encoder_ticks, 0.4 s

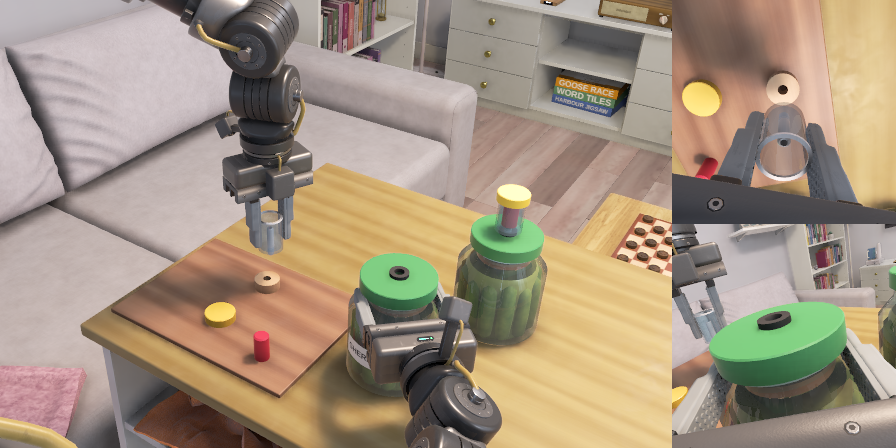R joints 52 12 -95 63 21 19 -118, 630 92 870, 42 91 1, 91 -42 0, 83. L joints 96 31 -124 80 -60 10 -134, 586 316 855, 1 0 -100, 100 -8 1, 33. Torso joints 746. Camera 132 -455 1429, 50 68 -53, 81 -58 2
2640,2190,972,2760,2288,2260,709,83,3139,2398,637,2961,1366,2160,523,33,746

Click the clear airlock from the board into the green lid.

2640,2188,971,2756,2286,2262,709,73,3202,2312,683,2957,1290,2215,593,24,745
